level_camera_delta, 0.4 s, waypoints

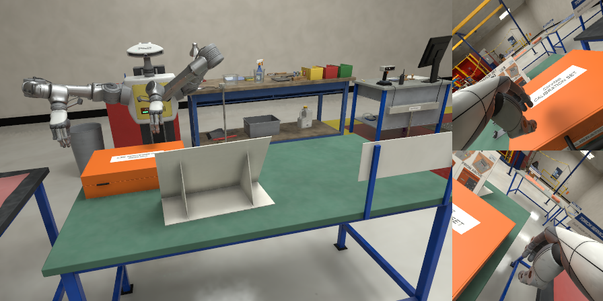R -742 436 1252, 0 100 0, 21 0 -98, 27, tips 15 29 134, 25 73 135, 7 72 136, -10 43 71. L -372 445 1407, 4 98 -21, -21 21 95, 26, tips 15 -29 134, 25 -72 136, 7 -72 135, -11 -44 71. Base. Camera 630, -2 38 93, 100 5 0

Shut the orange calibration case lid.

R500500500t500500500i500500500m500501500r500500500 L518491492501500500501t500500501i500500500m500499500r500501501 B500500500
